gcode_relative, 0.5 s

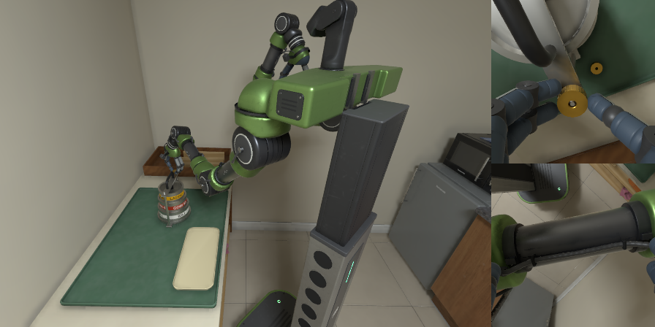R 275 -197 1513, 0 0 -100, 100 0 0, 126, tips 0 -75 146, 12 74 147, -12 74 147. L 744 137 1045, 0 0 -100, 96 28 0, 23, tips 0 21 146, 12 -19 147, -12 -20 146. Base. Camera -289 667 1697, 61 -63 -48, -71 -70 3

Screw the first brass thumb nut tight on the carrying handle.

T1 G91 G1 X0.1 Y-0.3 Z-0.1
T2 G91 G1 X-0.5 Y0.5 Z0.0 A-0.4 B-0.3 C54.9 S22.6
